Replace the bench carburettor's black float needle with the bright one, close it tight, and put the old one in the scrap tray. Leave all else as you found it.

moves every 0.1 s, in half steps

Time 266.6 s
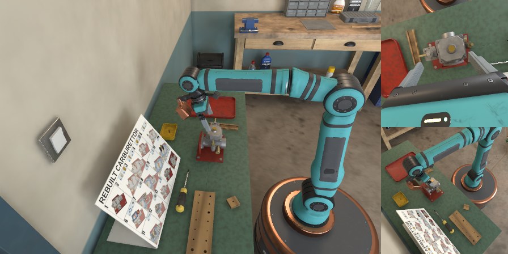C542 R517682460534594496486500401110

R506498497499458508500
R510500495498430516500
R511500493496410521500
R513502489494398523500
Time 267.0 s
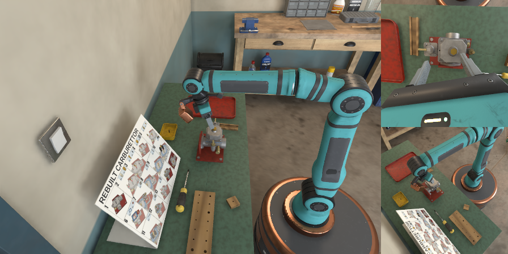C542 R518683459526596505521499402074

R513502487490392523500
R513502487486392520500
R512502485484392518500
R512502483481396514500
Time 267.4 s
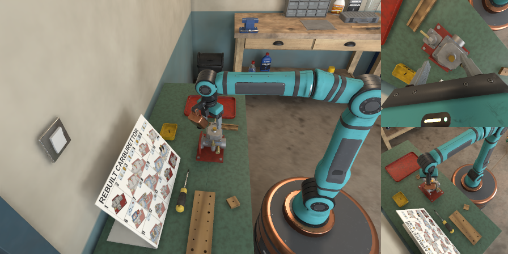C542 R520683457509599510576499435074

R512502483479402512500
R513500487483420508500
R509498489487442505500
hold
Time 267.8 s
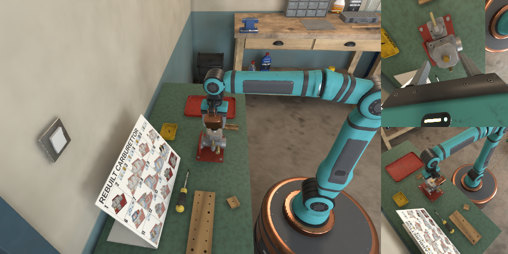C542 R522684454500600501598500481074

R504498496498488500500
hold
hold
hold
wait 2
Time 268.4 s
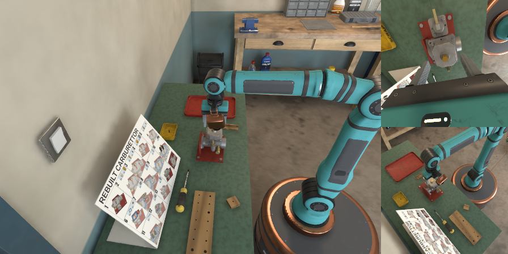C542 R522684454500600500599500486074

hold
R500498504502522500497
R495498507504548500496
R489500511506580497500
R488500515508602495497
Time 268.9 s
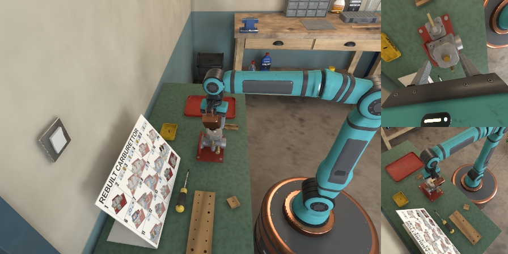C542 R521684454500600502595500470070

R486500518507616493500
R486500520507620493497
R488500519507622491500
R488500521507622491497
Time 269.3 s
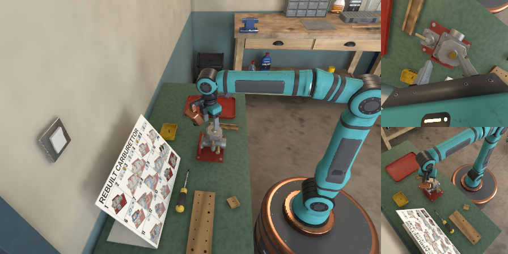C542 R518684458508600503547499412064

R490500521503622490500
R490500521501620490497
R492500521499620490500
R494500519497618490497
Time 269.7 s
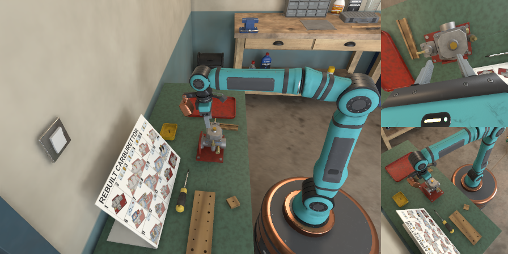C542 R516685461514599497485499401058

R496502519495612490500
R498504514495600492497
R499514508497570494500
R500522502498538498497
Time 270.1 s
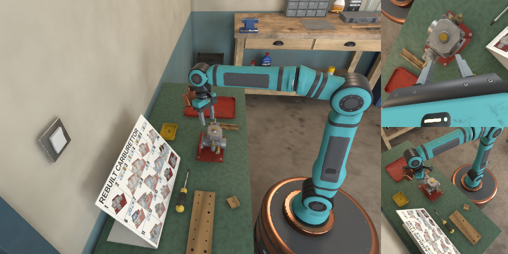C542 R515686464513598485427500431052

R502520500
R502510500500504500497
hold
R502498498500500500497
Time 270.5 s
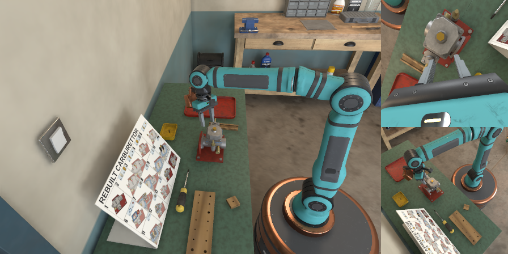C542 R515689465512598483420500440046

hold
R502498500500498500497
hold
R502496500500500500497
